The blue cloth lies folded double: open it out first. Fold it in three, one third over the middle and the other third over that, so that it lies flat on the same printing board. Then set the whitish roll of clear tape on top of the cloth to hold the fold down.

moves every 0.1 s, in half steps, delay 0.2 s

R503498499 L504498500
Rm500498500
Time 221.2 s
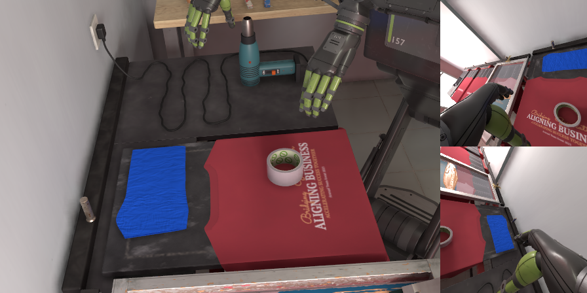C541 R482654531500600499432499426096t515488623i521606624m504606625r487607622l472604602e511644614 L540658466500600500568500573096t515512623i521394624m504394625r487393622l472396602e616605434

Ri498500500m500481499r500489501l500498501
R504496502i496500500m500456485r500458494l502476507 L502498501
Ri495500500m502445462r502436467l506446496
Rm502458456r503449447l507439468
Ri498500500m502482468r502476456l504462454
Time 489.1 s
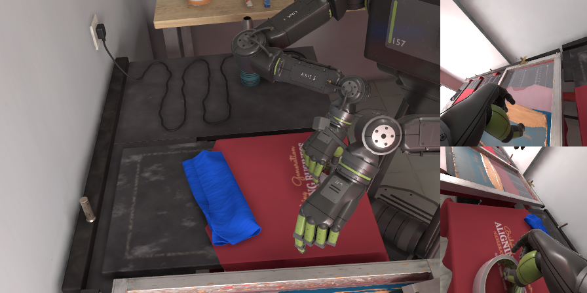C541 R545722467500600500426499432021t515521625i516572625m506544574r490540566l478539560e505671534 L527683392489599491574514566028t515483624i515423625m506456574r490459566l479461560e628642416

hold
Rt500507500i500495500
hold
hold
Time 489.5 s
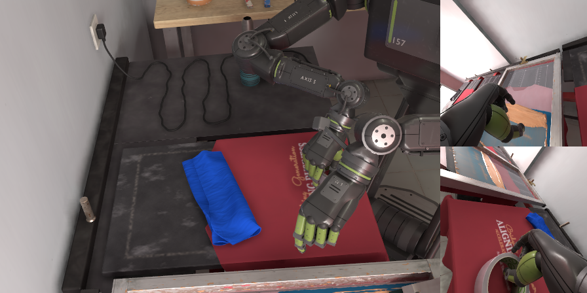C541 R545724467500600499426499432020t515522625i516571625m506544574r490540566l478539560e505672534 L527683392489599491574514566028t515483624i515423625m506456574r490459566l479461560e628642416

Rt500505500i500495500
Rt500505500i500495500
Ri500495500
Rt499505500i500495500
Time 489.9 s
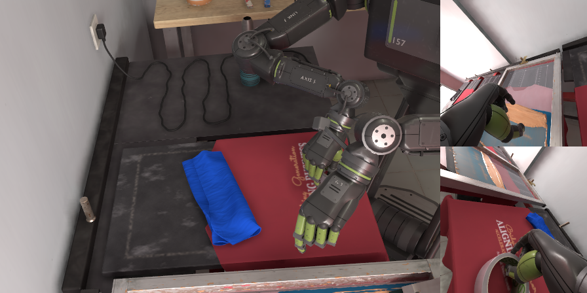C541 R545724467500600499426499432009t516530625i516565626m506544574r490540566l478539560e505672534 L527683392489599491574514566028t515483624i515423625m506456574r490459566l479461560e628642416

Rt499505500i500495500
Rt499505500i500495500
Rt500505500i500494500
Rt500506500i500494500
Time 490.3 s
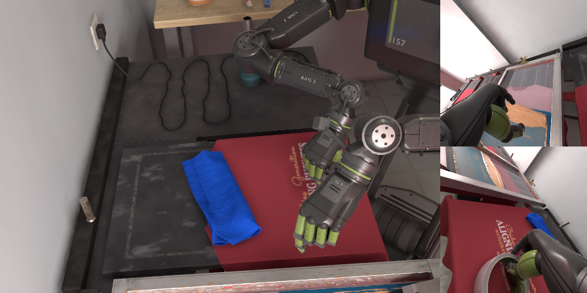C541 R545724467500600499426499432001t515535625i516559626m506544574r490540566l478539560e505672534 L527683392489599491574514566028t515483624i515423625m506456574r490459566l479461560e628642416

Rt501505498i501495498
Rt502515494i503484493m500500498r500500497l501500498
Rt503525488i505475487m500500497l501500497
Rt503528487i505473487m500500497r500500497
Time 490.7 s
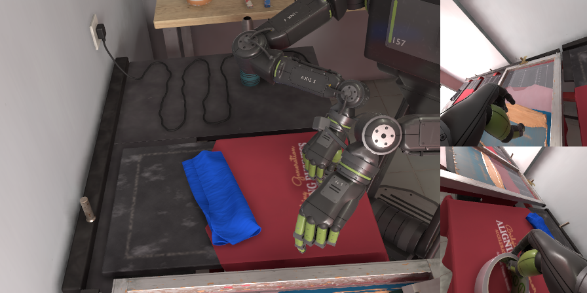C541 R545724467500600499426499432000t515537625i516556626m506544574r490540566l479539559e505672534 L527683392489599491574514566028t515483624i515423625m506456574r490459566l479461560e628642416

Ri505474487m500500497r500500497l501500497
Rm500500497r500500497
Rm500500497r500500497l501500498
Rm500500497r500500497l500500498
R502494501
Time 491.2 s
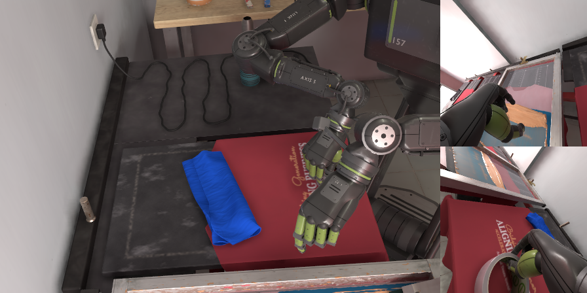C541 R545724467500600499426499432000t515539624i516556625m507544569r490540561l479539555e505672534 L527683392489599491574514566028t515483624i515423625m506456574r490459566l479461560e628642416

R500472500m500500497r500501497l500500498
R496448500
R477432498m500500497l500501498
R456430495
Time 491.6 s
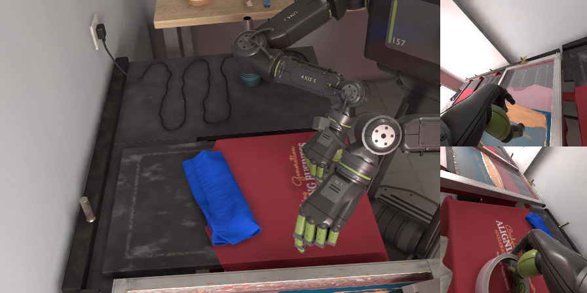C541 R545720466500600499426499432000t515538624i516556625m507544566r490540558l479539553e504669534 L527683392489599491574514566028t515483624i515423625m506456574r490459566l479461560e628642416

R431452492501500498500m500501498r500501499e474458538
R412478490
R403492491t504527488m500501499r499501499l500501499
R403496491
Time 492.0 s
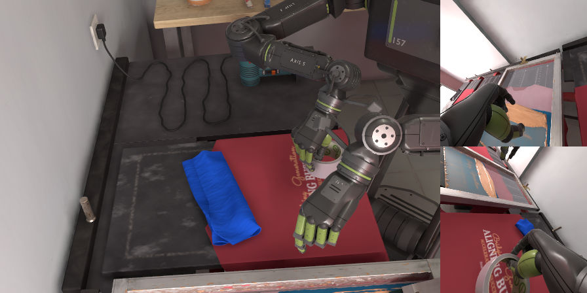C541 R533709465500600500426500432000t514538624i516556625m507545564r490541557l479540552e499661542 L527683392489599491574514566028t515483624i515423625m506456574r490459566l479461560e628642416

R402498488
R404498489r500502499l500501500
R404498489e493486525
R404496489
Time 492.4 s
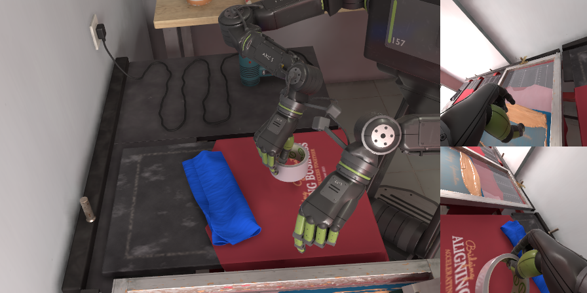C541 R511709462500600500427500432000t515538624i516556625m507545563r490542556l478541551e496660551 L527683392489599491574514566028t515483624i515423625m506456574r490459566l479461560e628642416

R404496489
R406498490
R408504490
R415512489
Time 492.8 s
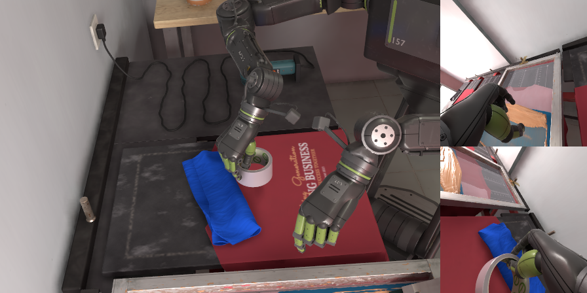C541 R489709460501600500427501432000t515538624i516556625m507545563r490543556l478542551e496658554 L527683392489599491574514566028t515483624i515423625m506456574r490459566l479461560e628642416

R437528493
R462542496
R486542498e505516489
R498532499e503510493
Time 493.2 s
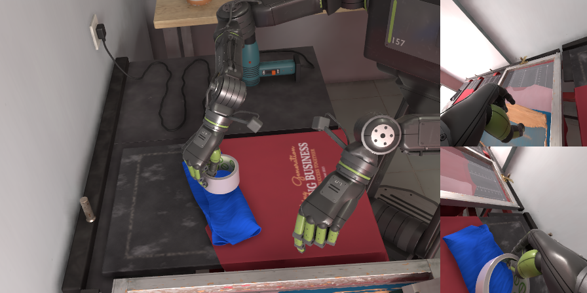C541 R473713458501600500427501432000t515538624i516556625m507545563r490543556l478542551e496659552 L527683392489599491574514566028t515483624i515423625m506456574r490459566l479461560e628642416

R504516502
R504504502t505527487
hold
hold
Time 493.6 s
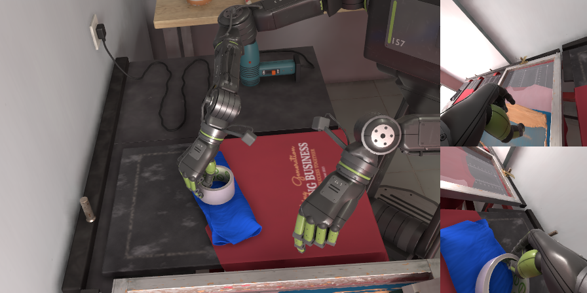C541 R471720458500600500427500432000t515538624i516556625m507545563r490543556l478542551e497662551 L527683392489599491574514566028t515483624i515423625m506456574r490459566l479461560e628642416

hold
hold
R504496500
hold
hold
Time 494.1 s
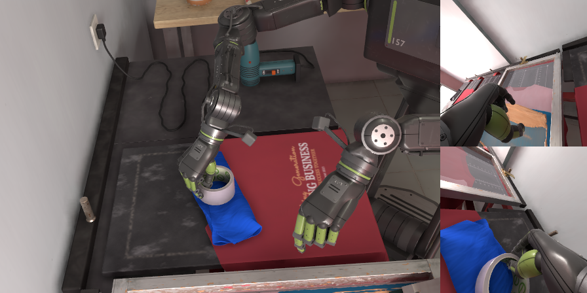C541 R471721458500600500427500432000t515539624i516556625m507545563r490543556l478542551e497662551 L527683392489599491574514566028t515483624i515423625m506456574r490459566l479461560e628642416

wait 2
R504500502
R504502502
R502504501
R502504501
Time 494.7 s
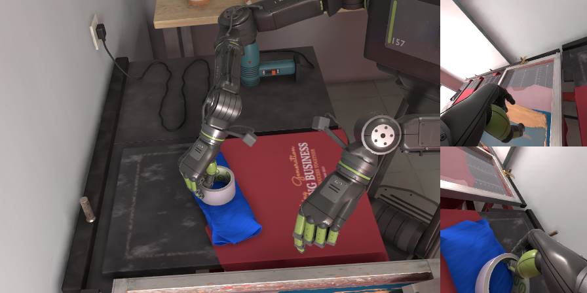C541 R471721458500600500427500432000t515539624i516556625m507545563r490543556l478542551e497662551 L527683392489599491574514566028t515483624i515423625m506456574r490459566l479461560e628642416

R502504501
R502504501
R502504501
R504496502
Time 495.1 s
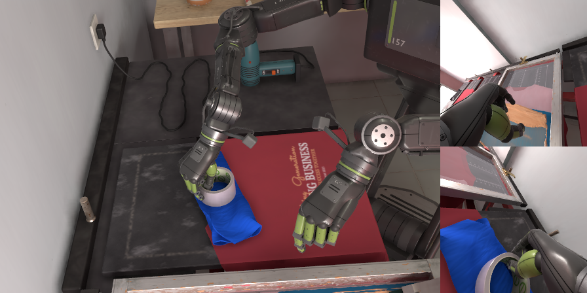C541 R471722457500600500427500432000t515539624i516556625m507545563r490543556l478542551e497663551 L527683392489599491574514566028t515483624i515423625m506456574r490459566l479461560e628642416

R504494502
hold
hold
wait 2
Rt503515495i503485494
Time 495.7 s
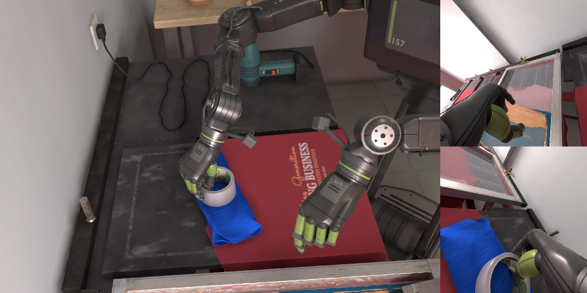C541 R471722457500600500427500432000t515539624i516556625m507545563r490543556l478542551e497662551 L527683392489599491574514566028t515483624i515423625m506456574r490459566l479461560e628642416

Rt500501500i500498500
Rt500498500i499502500
Rt500497500i499504500
Rt500491499i499509499m500500502r500499502l500499501
Rt500486499i499513499m500498504r500498504l501498503
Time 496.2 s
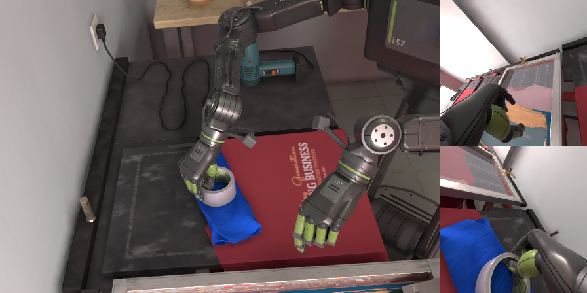C541 R471722457500600500427500432000t515536624i516558626m507545563r490543556l478542551e497662551 L527683392489599491574514566028t515483624i515423625m506456574r490459566l479461560e628642416

Rt500489500i499509500m500497506r500496505l501498506
Rt500494500m500500505r500498506l501499503
Rt500499501m500500506r500500504l500500502
Rm500501505r500501503l500500502
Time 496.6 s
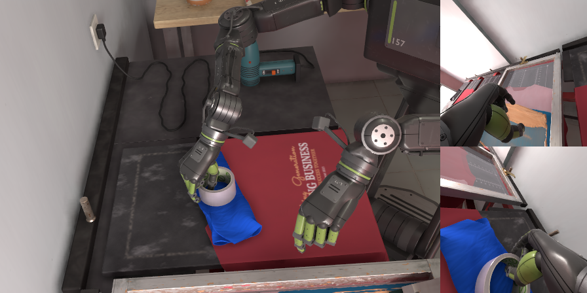C541 R471722457500600500427500432017t515524624i515569625m507543568r490540560l478540555e497662551 L527683392489599491574514566028t515483624i515423625m506456574r490459566l479461560e628642416

R502496501m500499503r500500502
R502494501m499500502r500500502
R502488501r500500502l500500502
R502478501
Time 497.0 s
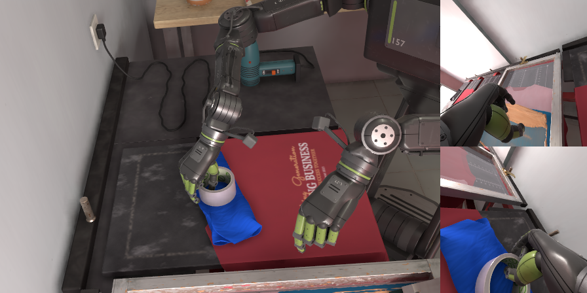C541 R471722457500600500427500432017t515524625i515570625m507543573r490540564l478540557e497662551 L527683392489599491574514566028t515483624i515423625m506456574r490459566l479461560e628642416

R502466501
R502452501l501500501
R506442507l501499501
R512436517
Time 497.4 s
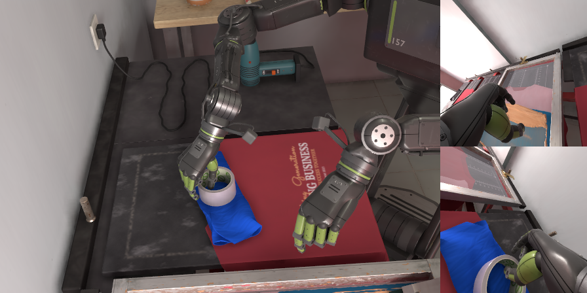C541 R471717457500600500427500432017t515524625i515570625m506543574r490541566l478540559e496660552 L527683392489599491574514566028t515483624i515423625m506456574r490459566l479461560e628642416

R522436528
R530438540
R536442547e493472539
R536444547e495472540
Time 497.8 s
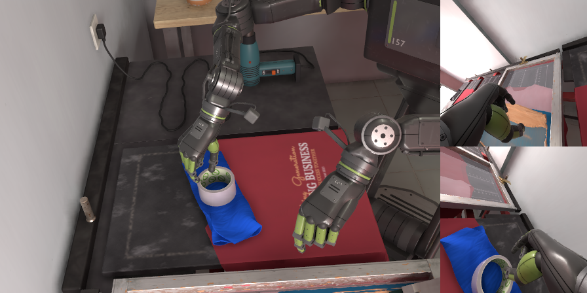C541 R474703462500600500427500432017t515524625i516570625m506543574r490540566l479539560e495655558 L527683392489599491574514566028t515483624i515423625m506456574r490459566l479461560e628642416

R533452544e498478534
R529460538501500498500
R523466531
R520472523
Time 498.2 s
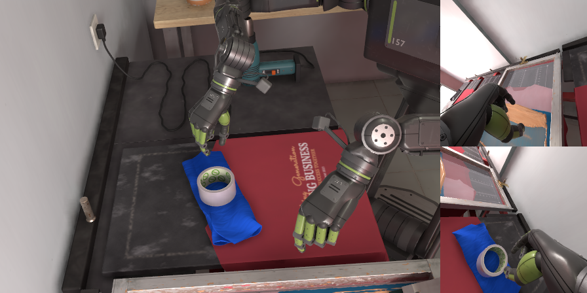C541 R480693471500600500427500432017t515524625i516570625m506543574r490540566l479539560e494650565 L527683392489599491574514566028t515483624i515423625m506456574r490459566l479461560e628642416

R515480516
R507490508
hold
hold
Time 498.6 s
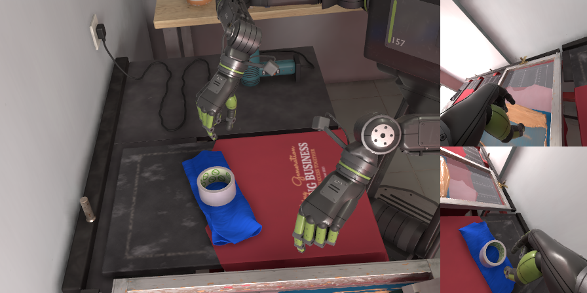C541 R485687476500600500427500432017t515524625i516570625m506543574r490540566l479539560e494648570 L527683392489599491574514566028t515483624i515423625m506456574r490459566l479461560e628642416

hold
hold
hold
hold
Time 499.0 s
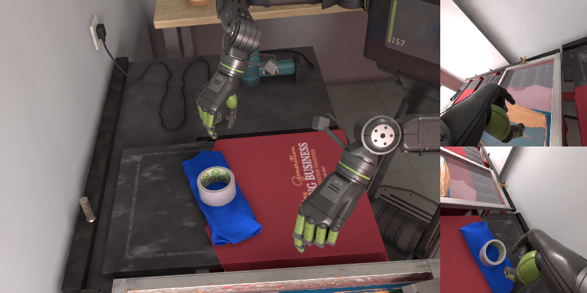C541 R484687476500600500427500432017t515524625i516570625m506543574r490540566l479539560e494648570 L527683392489599491574514566028t515483624i515423625m506456574r490459566l479461560e628642416

hold
hold
hold
hold
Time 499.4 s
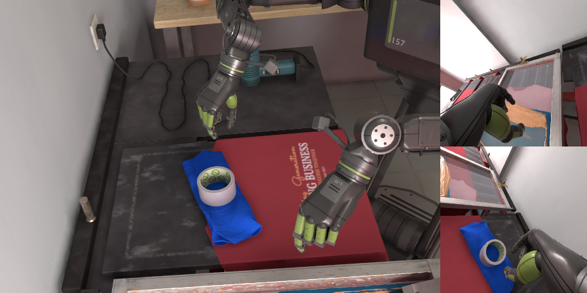C541 R484687476500600500427500432017t515524625i516570625m506543574r490540566l479539560e494648570 L527683392489599491574514566028t515483624i515423625m506456574r490459566l479461560e628642416

done
